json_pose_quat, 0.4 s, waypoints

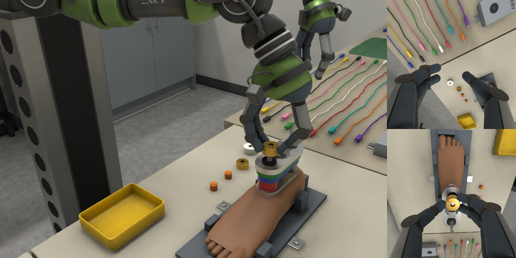R 616 -33 160, -5 -1 -100, -99 -10 5, 20, tips 0 -18 145, 12 19 147, -12 18 146. L 536 272 191, 0 0 -100, 84 -54 0, 40, tips 0 29 145, 12 -28 147, -12 -28 146. Base. Camera 865 -500 464, -60 65 -47, 75 66 -4
{"right": {"position": [0.616, -0.033, 0.160], "rotation": [0.020, 0.743, -0.669, -0.015], "gripper": 0.020, "thumb": [0.000, -0.018, 0.145], "index": [0.012, 0.019, 0.147], "middle": [-0.012, 0.018, 0.146]}, "left": {"position": [0.536, 0.272, 0.191], "rotation": [0.001, 0.878, 0.478, 0.001], "gripper": 0.040, "thumb": [0.000, 0.029, 0.145], "index": [0.012, -0.028, 0.147], "middle": [-0.012, -0.028, 0.146]}, "base": [0.000, 0.000, 0.000]}

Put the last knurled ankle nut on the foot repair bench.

{"right": {"position": [0.560, -0.050, 0.175], "rotation": [0.020, 0.743, -0.669, -0.016], "gripper": 0.005, "thumb": [0.000, -0.013, 0.143], "index": [0.012, 0.013, 0.145], "middle": [-0.012, 0.013, 0.144]}, "left": {"gripper": 0.041, "index": [0.012, -0.029, 0.146], "middle": [-0.012, -0.029, 0.146]}}
